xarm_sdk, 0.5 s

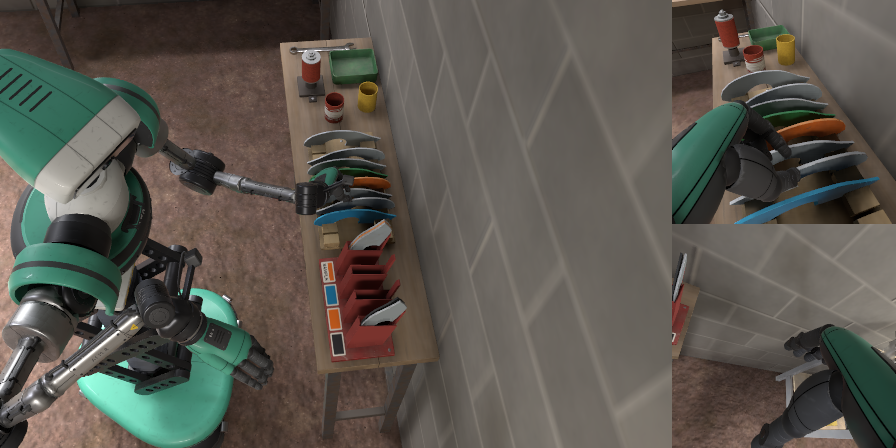R 368 -332 1249, 0 0 -100, 98 -21 0, 96, tips 15 -12 123, 21 106 124, 4 106 125, -13 107 122, -28 104 102. L 554 239 938, 53 11 -84, 18 -98 -1, 5, tips 15 -32 125, 15 -61 125, 6 -43 74, -10 -40 66, -21 -39 59. Base. Camera 524 -739 2384, 0 52 -85, 100 5 4
right.set_servo_cartesian([368.1, -331.6, 1248.5, 179.9, 0.0, 78.0])
right.set_gripper_position(850)
right.move_thumb(15.0, -12.0, 123.1)
right.move_index(21.1, 105.6, 124.2)
right.move_middle(3.9, 106.3, 125.3)
right.move_ring(-12.5, 106.7, 121.6)
right.move_little(-28.2, 104.4, 102.2)
left.set_servo_cartesian([554.2, 238.7, 937.7, -179.2, -32.8, 10.2])
left.set_gripper_position(43)
left.move_thumb(15.1, -32.4, 124.9)
left.move_index(15.4, -61.3, 125.4)
left.move_middle(5.9, -43.2, 73.7)
left.move_ring(-10.1, -39.8, 66.1)
left.move_little(-21.2, -39.4, 59.2)
base.move(0.0, 0.0, 0.0)

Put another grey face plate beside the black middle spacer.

right.set_servo_cartesian([368.1, -331.5, 1248.6, 179.9, 0.0, 78.0])
left.set_servo_cartesian([552.5, 239.4, 910.8, -179.2, -32.8, 10.1])
left.move_thumb(15.0, -32.6, 124.9)
left.move_index(15.3, -61.2, 125.4)
left.move_middle(5.7, -43.2, 73.4)
left.move_ring(-10.1, -39.7, 66.1)
left.move_little(-20.8, -39.4, 59.3)
